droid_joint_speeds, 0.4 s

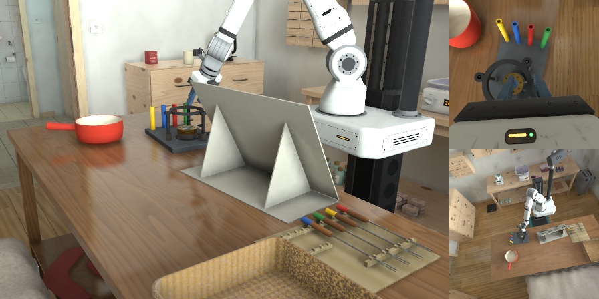R joints 41 25 128 -92 18 124, 394 -378 148, 13 -52 -84, -97 -23 -1, 40. Torso joints 513. Base. Camera 1126 914 449, -53 -79 -31, -83 55 1

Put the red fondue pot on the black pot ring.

[-0.06, 0.19, -0.57, 1.19, -0.10, -1.51, 0.64, 0.000, 0.000, 0.000, 0.000]
